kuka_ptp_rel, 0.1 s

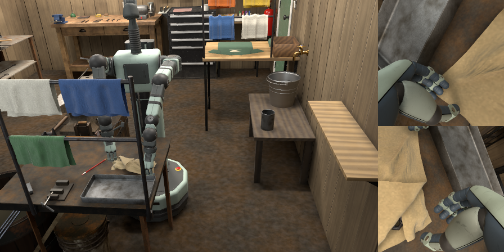R joints 117 -12 5 86 -2 -12 -3, 544 -91 793, -30 -9 -95, 91 27 -32, 34, tips 13 16 104, 18 62 105, 3 62 105, -11 63 102. L joints 96 -9 4 49 3 -33 -9, 608 104 739, -39 12 -91, -88 25 40, 26, tips 12 -20 104, 18 -58 105, 3 -59 105, -11 -59 103. Torso joints 691. Base. Camera 1969 364 1724, -88 -3 -47, -1 100 -4

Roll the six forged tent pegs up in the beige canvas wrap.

R: PTP_REL {A1 0.34, A2 -0.42, A3 0.39, A4 0.62, A5 0.25, A6 0.34, A7 0.43}
R: GRIP(32.5)
R: SET_index({index_x 0.5, index_y -1.3, index_z 0.0})
L: GRIP(29.6)
